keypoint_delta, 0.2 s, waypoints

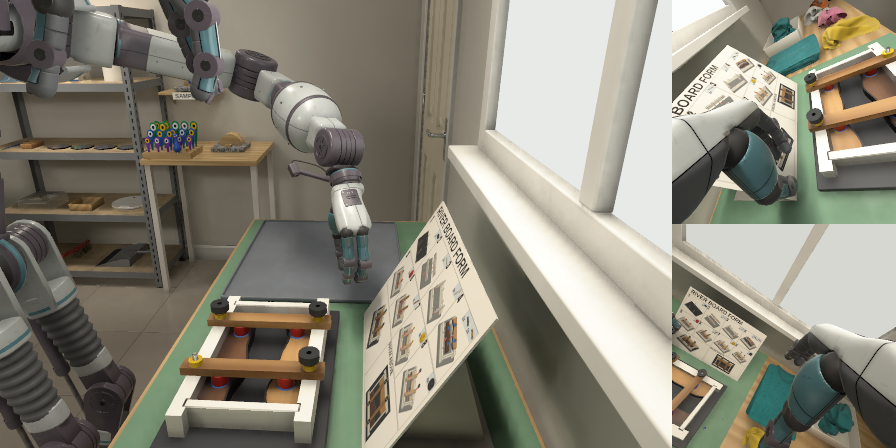R -180 29 422, 0 100 0, 100 0 -5, 119, tips 21 -14 152, 30 130 154, 6 130 155. L 20 432 863, 0 100 -1, -31 1 95, 36, tips 22 -30 153, 33 -86 154, 9 -86 155. Base. Camera 561, 0 36 93, 100 1 0

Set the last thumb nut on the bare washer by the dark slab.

R500500500500500499500500499t500500500 L519512549503500506496500495t500500500i500500500m500500500 B500500500
